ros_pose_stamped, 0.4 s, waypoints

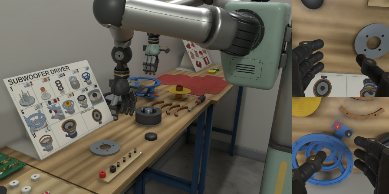R 588 -272 1023, -1 0 -100, -6 100 0, 48, tips 0 -34 145, 23 32 147, 0 32 147, -23 32 147. L 473 210 959, 0 1 -100, 1 100 1, 57, tips 0 37 145, 23 -36 147, 0 -38 147, -23 -36 147. Base. Camera -92 1073 1380, 44 -84 -32, -88 -48 3
right_pose: {position: {x: 0.5882, y: -0.2724, z: 1.0226}, orientation: {x: 0.030, y: -1.000, z: 0.000, w: 0.003}}
right_gripper: {position: 0.0480}
right_thumb: {thumb_x: 0.0000, thumb_y: -0.0340, thumb_z: 0.1451}
right_index: {index_x: 0.0230, index_y: 0.0318, index_z: 0.1470}
right_middle: {middle_x: 0.0000, middle_y: 0.0318, middle_z: 0.1470}
right_ring: {ring_x: -0.0230, ring_y: 0.0318, ring_z: 0.1470}
left_pose: {position: {x: 0.4732, y: 0.2101, z: 0.9591}, orientation: {x: -0.005, y: -1.000, z: -0.007, w: 0.002}}
left_gripper: {position: 0.0566}
left_thumb: {thumb_x: 0.0000, thumb_y: 0.0368, thumb_z: 0.1450}
left_index: {index_x: 0.0230, index_y: -0.0361, index_z: 0.1465}
left_middle: {middle_x: 0.0000, middle_y: -0.0375, middle_z: 0.1470}
left_ring: {ring_x: -0.0230, ring_y: -0.0363, ring_z: 0.1467}
base: {forward: 0.0000, left: 0.0000, turn_left: 0.000}

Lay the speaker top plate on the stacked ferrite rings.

right_pose: {position: {x: 0.5878, y: -0.2715, z: 1.0229}, orientation: {x: 0.030, y: -1.000, z: 0.000, w: 0.003}}
right_gripper: {position: 0.0485}
right_thumb: {thumb_x: 0.0000, thumb_y: -0.0344, thumb_z: 0.1450}
right_index: {index_x: 0.0230, index_y: 0.0313, index_z: 0.1464}
right_middle: {middle_x: 0.0000, middle_y: 0.0313, middle_z: 0.1464}
right_ring: {ring_x: -0.0230, ring_y: 0.0313, ring_z: 0.1464}
left_pose: {position: {x: 0.4741, y: 0.2966, z: 0.9361}, orientation: {x: 0.000, y: -1.000, z: -0.006, w: 0.003}}
left_gripper: {position: 0.0981}
left_thumb: {thumb_x: 0.0000, thumb_y: 0.0582, thumb_z: 0.1449}
left_index: {index_x: 0.0230, index_y: -0.0568, index_z: 0.1467}
left_middle: {middle_x: 0.0000, middle_y: -0.0567, middle_z: 0.1469}
left_ring: {ring_x: -0.0230, ring_y: -0.0569, ring_z: 0.1468}
base: {forward: 0.0000, left: -0.0002, turn_left: 0.000}
